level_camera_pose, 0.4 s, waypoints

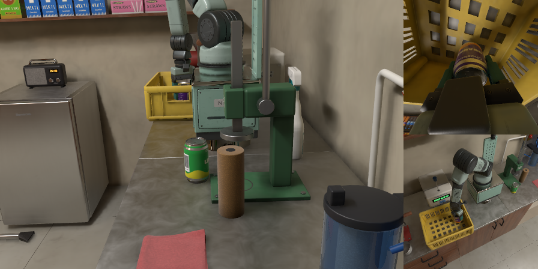R -88 366 1571, 0 100 0, 93 0 38, 67. Camera 1338, -1 33 94, 100 4 0
R478591643500600500593500538067

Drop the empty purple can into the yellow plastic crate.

R478593643500600500593500538094
